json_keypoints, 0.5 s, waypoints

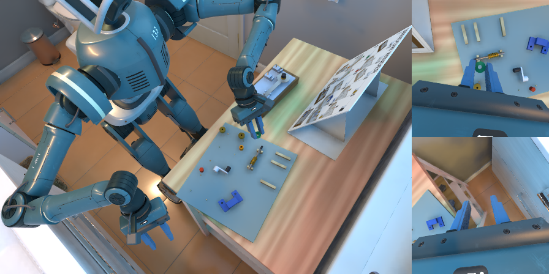R 434 -380 159, 41 -19 -89, -49 -87 -4, 41. L 477 62 119, 41 -17 -90, -37 -93 0, 20. Base. Camera 676 -365 894, -37 36 -86, 82 57 -12
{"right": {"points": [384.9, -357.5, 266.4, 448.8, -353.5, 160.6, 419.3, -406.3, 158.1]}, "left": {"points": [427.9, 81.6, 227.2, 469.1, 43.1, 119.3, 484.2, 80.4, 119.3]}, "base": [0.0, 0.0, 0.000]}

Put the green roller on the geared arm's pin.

{"right": {"points": [384.8, -357.4, 266.6, 448.7, -353.6, 160.7, 419.2, -406.4, 158.2]}, "left": {"points": [359.3, 225.0, 218.7, 412.9, 209.2, 112.1, 415.1, 229.1, 112.1]}}
